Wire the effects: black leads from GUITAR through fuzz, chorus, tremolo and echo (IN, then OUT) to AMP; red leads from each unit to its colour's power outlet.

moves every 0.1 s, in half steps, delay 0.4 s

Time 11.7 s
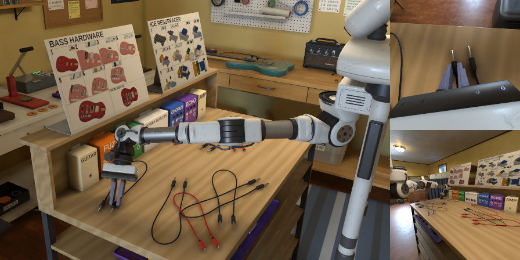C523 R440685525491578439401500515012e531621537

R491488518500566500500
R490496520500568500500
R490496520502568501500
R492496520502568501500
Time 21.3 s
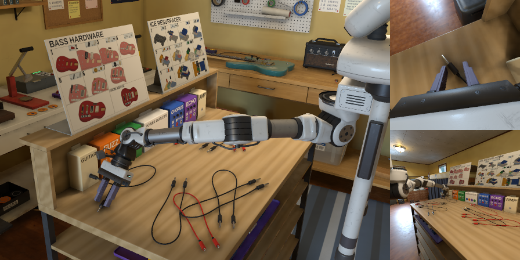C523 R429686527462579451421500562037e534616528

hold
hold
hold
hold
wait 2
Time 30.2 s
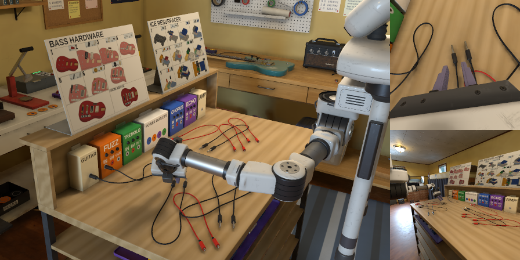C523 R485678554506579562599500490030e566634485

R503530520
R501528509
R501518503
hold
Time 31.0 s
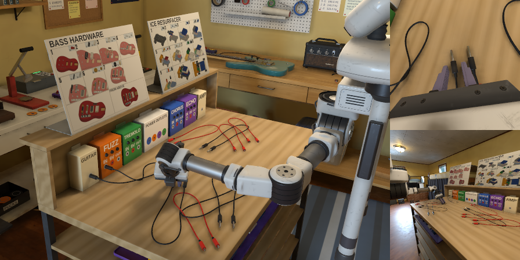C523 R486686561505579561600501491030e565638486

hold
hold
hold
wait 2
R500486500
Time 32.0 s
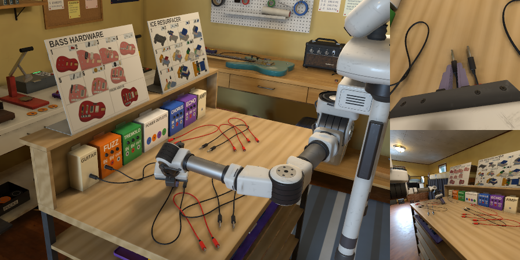C523 R486686561505579561600500491012e565638486

R440464530500442500500
R433486533502434501500e489456506
R432492531502432501500e487450510
R433496527502432501500
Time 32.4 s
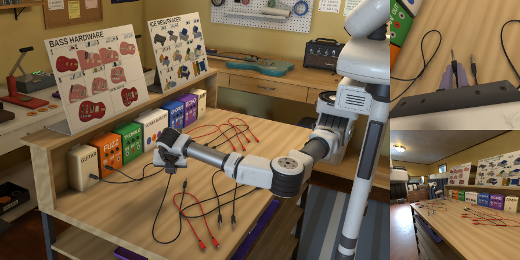C523 R483672563498579561600500503012e564632486

R435498528500432500500
R435498528500432500500
R435502528500436500500
R434528530499452502500
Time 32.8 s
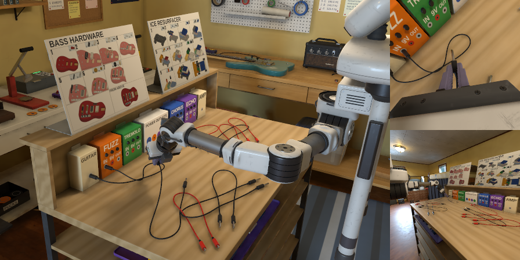C523 R469668569471579554587499549012e562622487

R436552530499472502500
R450546523
R468524515500496500500
R482508508
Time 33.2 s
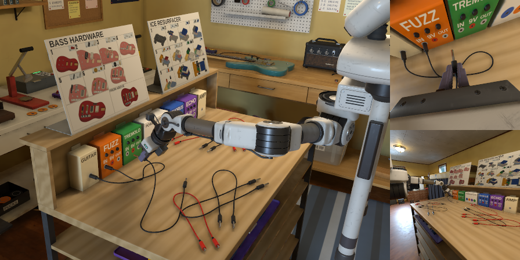C523 R455669575450579535556499583012e554609496

R490504504
R494502504
R497502503
hold
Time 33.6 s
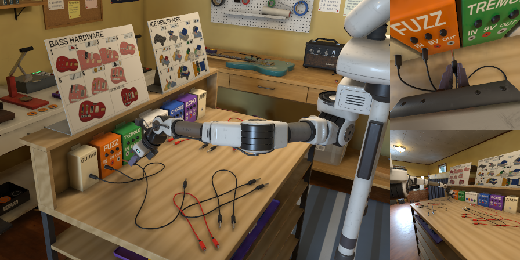C523 R446676580447579530549499587012e546611506

hold
hold
R495500502499500502500
R489498506
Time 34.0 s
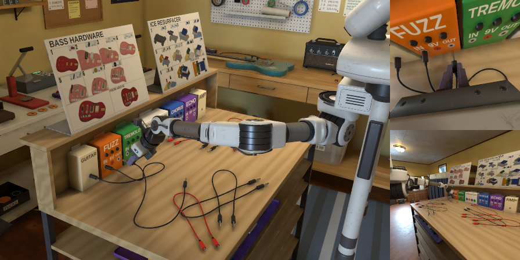C523 R444677581447579530549499587012e545612507

R488500508
R491500507
R491500507
R490498504
R492500503
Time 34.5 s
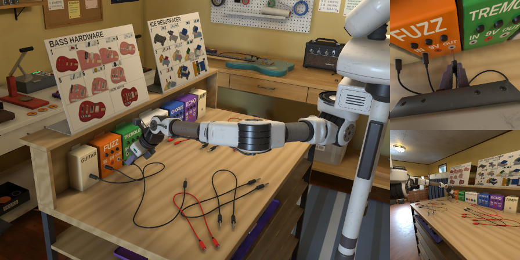C523 R443676582446579530549500587012e544612508

hold
hold
hold
R491500505
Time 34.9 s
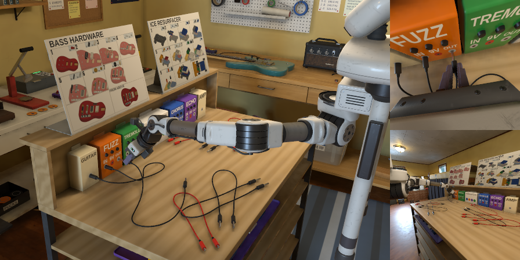C523 R441677583446579530549500587012e542613510

R483500510
R480500513
R478500513
R478500513
R475500514
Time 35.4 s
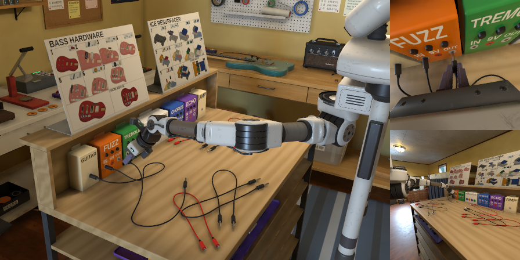C523 R440677583446579530549500587012e542613511

R478500513
R481500510
hold
R484500508
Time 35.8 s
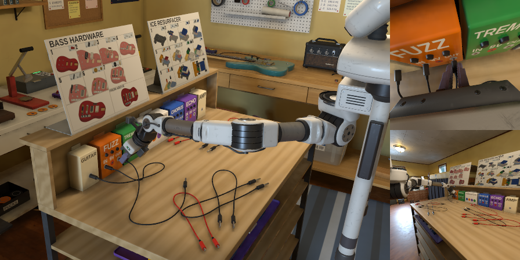C523 R437677585447579530549500587012e539615515

R491500505
R498500499
R501500498
R503500499
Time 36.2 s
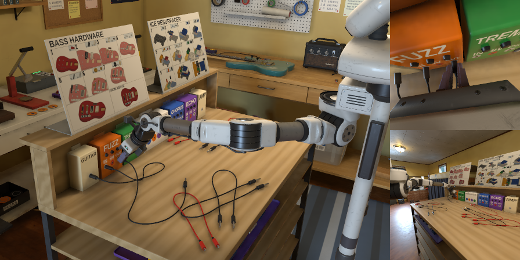C523 R435677586448580529549500587012e538615517

hold
hold
R503498499500502500510
hold
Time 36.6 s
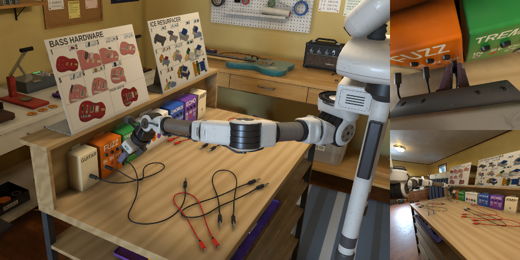C523 R435677586447579530549500587012e539615516

R503498499500500500500
hold
hold
hold
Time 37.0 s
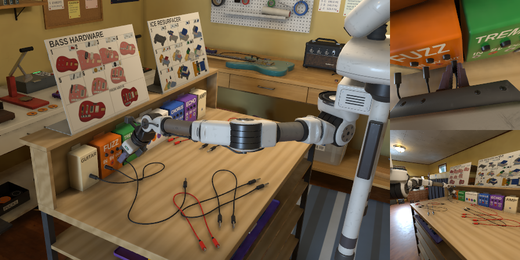C523 R435677586446579530549500587012e539615516

R503494497
R512480492
R532460496500498500500
R556438505500496500500
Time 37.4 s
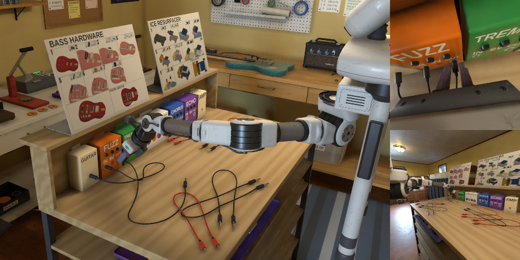C523 R436676586446579530549500587022e539615516

R569442537500490500503
R572470579500484500500
R572496611501480498500
R572504620501478498500
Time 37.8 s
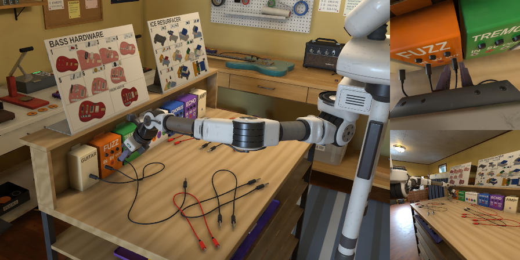C523 R439672585446579530548500588022e541611513

R571502617500476500500
R571502617500476500500
R571502619501478498500
R571504619501478498500
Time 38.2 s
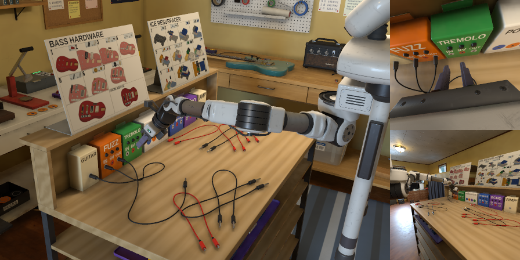C523 R454664599443579524539500592025e542599516

R571502619500478500500
R571502619500478500500
R562514607500480500500
R544538589500484500500
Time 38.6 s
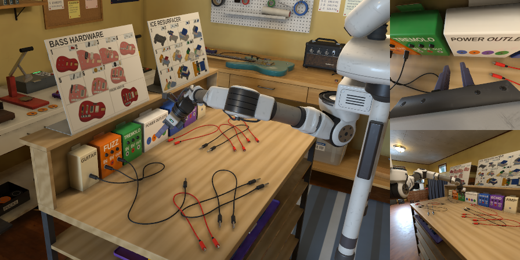C523 R469665625440579514523500597025e536596535

R522548558500490500500
R505542530
R498528510
R497516503
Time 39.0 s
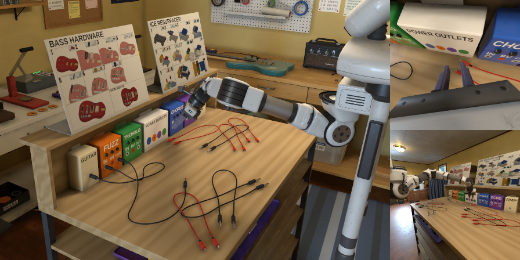C523 R483666649438579505507500600025e533597560

R499508502
hold
hold
hold
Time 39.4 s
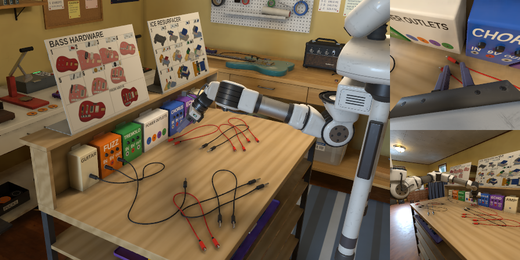C523 R486675658438579501503500600025e532603571

R488506497500498500507
R478514495
R470522494500496500500
R468524494
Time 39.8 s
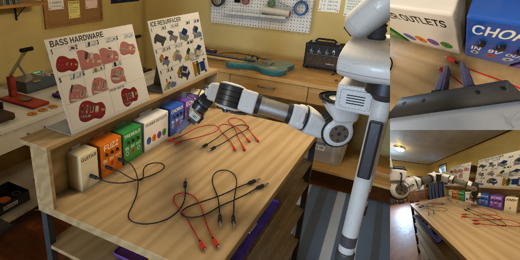C523 R486676658438579502503500600025e532604571

R477526497500498500500
R489528500
R496526500
R498522499
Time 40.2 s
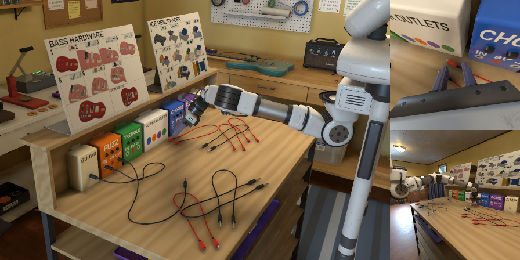C523 R481679657438579500501500600032e532606571

R506514496
R511506494
hold
hold
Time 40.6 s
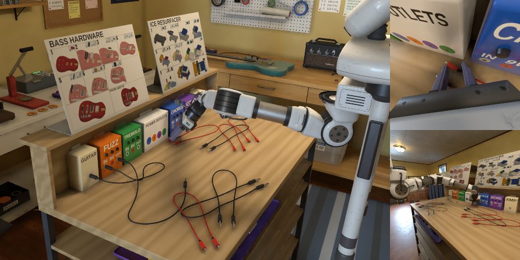C523 R478685657438579500500500600032e531610572

hold
R501500498501500498468
hold
hold
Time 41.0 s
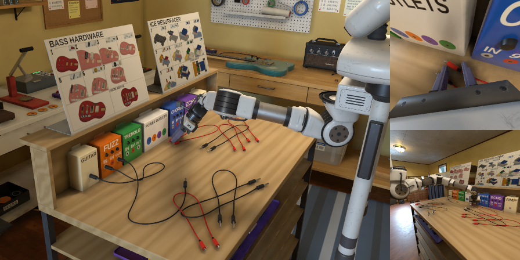C523 R480686656438579500500500600032e531611572

hold
hold
hold
hold
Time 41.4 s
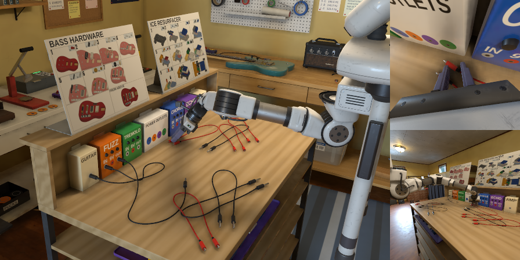C523 R480686656439579501500500600019e531610571

hold
R503488499e503484499
R509472495
R525464486499498502500
R542468476499496502500
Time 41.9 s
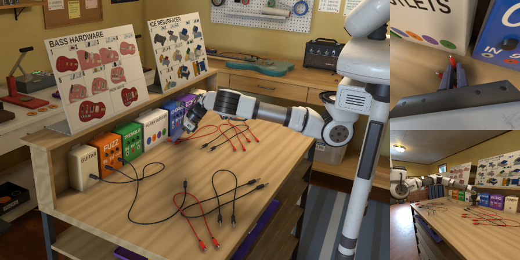C523 R480686656439579501500500600010e531610571

R563480461500494500500
R572492445498490499500
R550500430498486499500
R513506421498480499500
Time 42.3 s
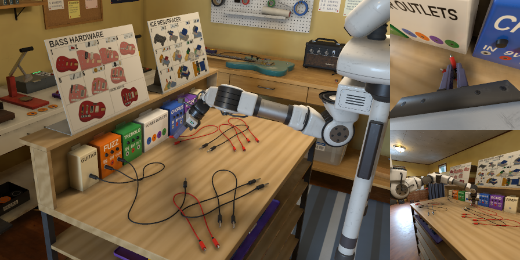C523 R484680654438579500500500600010e531606570

R463510425500478500500
R432512438500480500500
R433516458500486500500
R452520474500492500500
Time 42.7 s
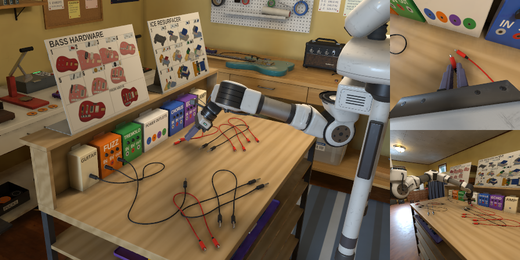C523 R495679641438579495492500600010e532601561

R473524487500496500500
R488526493500498500514
R496518499
hold
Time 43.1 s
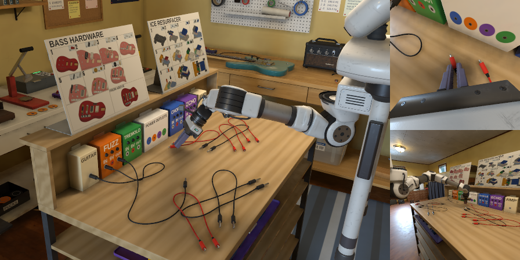C523 R483682630440579487479500598010e531602554

hold
hold
hold
R500484500
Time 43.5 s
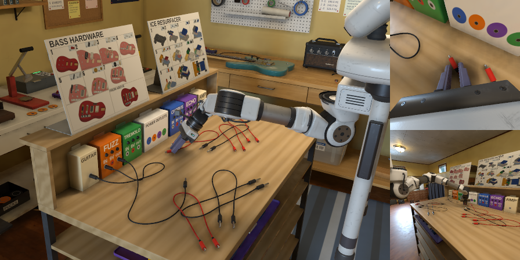C523 R481686628440579486478500597023e531605554

R500466496500502500506
R503454475500518500500
R508452449500536500500
R509462424500552500500e533476358
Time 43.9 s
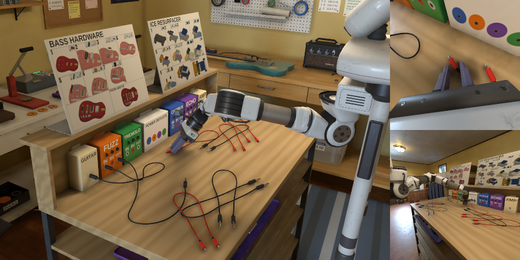C523 R481686628440579486478500597024e531605554

R513476410500562500500e550492335
R516484403500568500500e569508325
R517484403500568500500e583512337
R518486408500566500500
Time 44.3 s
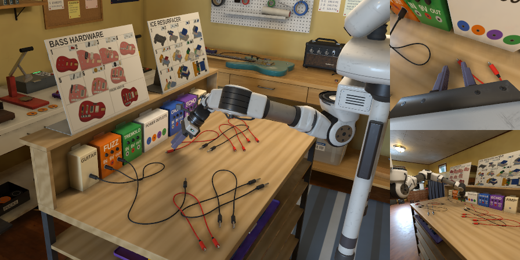C523 R482676621438579497495500600030e533599544

R518488412500562500500
R516488418498558499500
R514488424500552500500e570512433
R513488425500550500500e562570428
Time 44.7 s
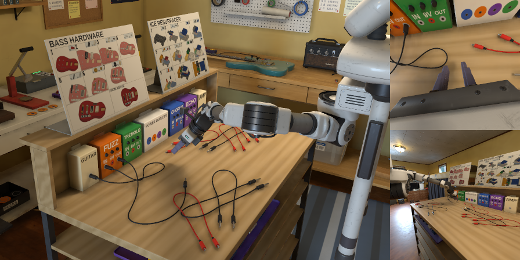C523 R485672601444579526543500590030e547599509

R517488421500554500500e557620428
R519486415498558499500e550620445
R522488408498562499500
R524490402500568500500
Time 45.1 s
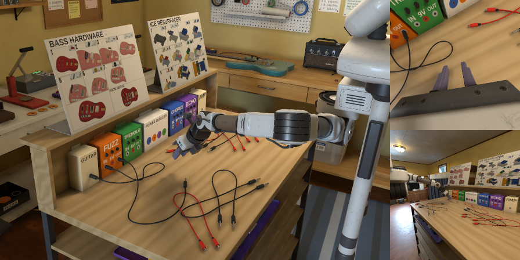C523 R489670584459579546575500566030e565597490

R522510414500560500500
R517544438500544500500
R510560465498526499500
R503548486498512499500
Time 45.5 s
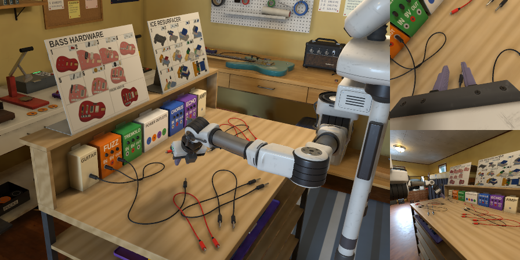C523 R493667565482579559596500530030e576619478

R501528496
R501516498
R500508500
hold
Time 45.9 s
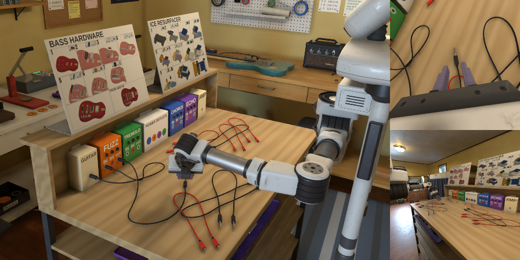C523 R496675553498578562600500502029e578630477

hold
R499502502
R500508515
R501514530
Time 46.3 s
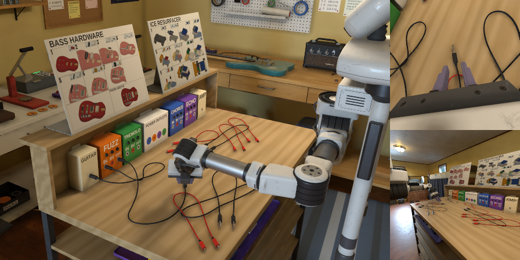C523 R496678553499579562600500501029e578632477

R503524536
R503530531
R500532522
R500528511
R501518503
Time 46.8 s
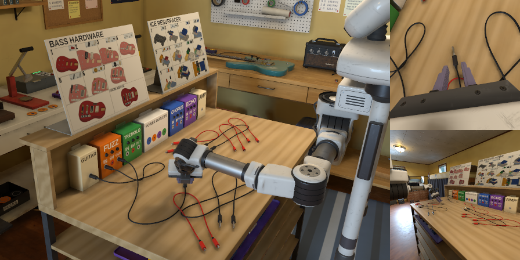C523 R496679556499579562600500501029e577633478

R500508500
hold
R500504500499500497470
hold
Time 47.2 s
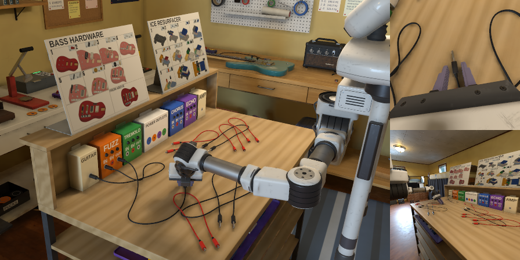C523 R497686561499579562600500501029e575636479

hold
hold
hold
hold
